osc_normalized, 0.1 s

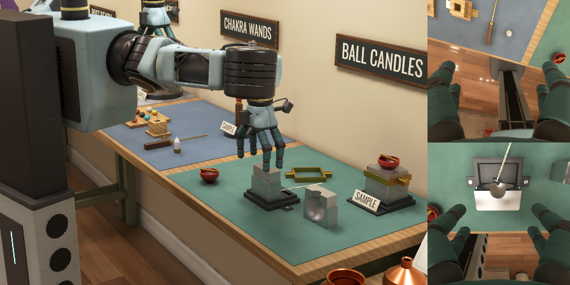R 309 -336 118, 0 -1 -100, -26 -96 1, 87, tips 19 -51 131, 19 52 131, -19 52 131, -19 -52 131. L 385 109 295, 0 0 -100, 0 -100 0, 112, tips 19 66 131, 19 -66 131, -19 -66 131, -19 66 131. Camera -776 -1222 643, 68 65 -33, 69 -73 -1

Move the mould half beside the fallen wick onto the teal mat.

[0.000, 0.000, 0.000, 0.000, 0.000, 0.000, -0.56, 0.000, 0.000, 0.000, 0.000, 0.000, 0.000, 0.000, 0.000, 0.000, 0.000, 0.000, 0.000, 0.000, 0.000, 0.000, 0.000, 0.000, 0.000, -1.00, 0.000, 0.000, 0.000, 0.000, 0.000, 0.000, 0.000, 0.000, 0.000, 0.000, 0.000, 0.000]
